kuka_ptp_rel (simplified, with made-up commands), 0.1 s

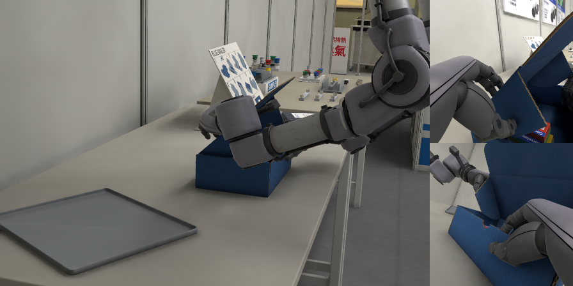R joints -27 4 75 -77 66 65, 235 -66 873, 14 69 -71, 51 56 65, 0, tips 25 46 123, 22 63 124, 5 50 122, -10 38 106, -30 56 109. L joints -29 11 95 -81 49 105, 293 106 949, 11 -69 -72, -81 36 -46, 48, tips 15 -20 124, 24 -84 125, 5 -81 125, -13 -77 122, -34 -76 109. Torso joints 617. Base. Camera -268 1232 1242, 46 -85 -24, -88 -48 3

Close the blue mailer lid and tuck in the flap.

R: PTP_REL {A1 -0.05, A2 0.02, A3 0.03, A4 0.02, A5 0.00, A6 -0.01}
L: PTP_REL {A1 -0.11, A2 -0.09, A3 -0.02, A4 0.02, A5 0.01, A6 -0.14}
L: GRIP(48.7)
L: SET_thumb({thumb_x -0.1, thumb_y 1.5, thumb_z 0.0})
